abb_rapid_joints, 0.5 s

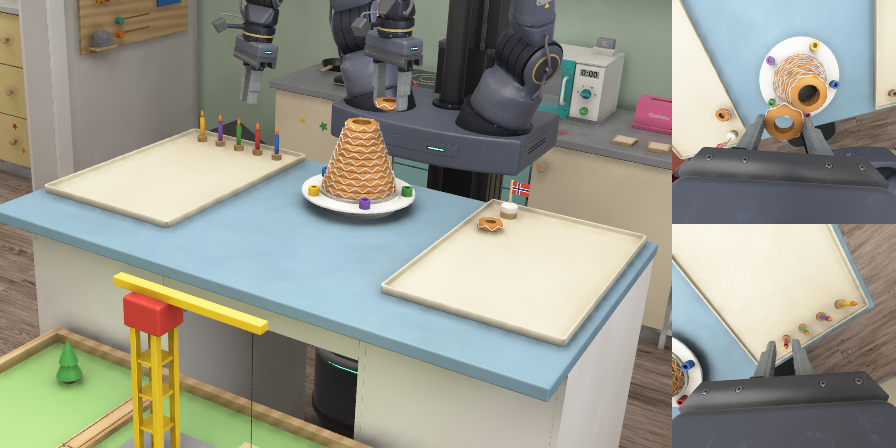R joints -8 8 -17 124 -31 41 42, 366 -297 137, 13 -7 -99, -49 -87 0, 22. L joints -26 28 -1 93 -20 68 12, 447 76 216, 0 1 -100, -38 -93 -1, 54. Torso joints 461. Base. Camera 2039 865 704, -80 -45 -39, -50 86 5
T_ROB_R: MoveAbsJ [-7.7,8.0,-16.8,123.8,-31.4,41.3,42.1], vmax, fine, tool0;
T_ROB_R: g_MoveTo 22.2;
T_ROB_L: MoveAbsJ [-26.1,28.4,-0.9,93.4,-19.5,68.3,11.9], vmax, fine, tool0;
T_ROB_L: g_MoveTo 54.1;
Set_torso [460.8];
Set_base [0.0,0.0,0.0];

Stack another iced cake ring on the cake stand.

T_ROB_R: MoveAbsJ [4.2,9.4,-23.5,123.7,-29.9,31.4,30.0], vmax, fine, tool0;
T_ROB_L: MoveAbsJ [-28.4,35.4,0.5,88.3,-19.4,67.1,13.2], vmax, fine, tool0;
T_ROB_L: g_MoveTo 48.2;
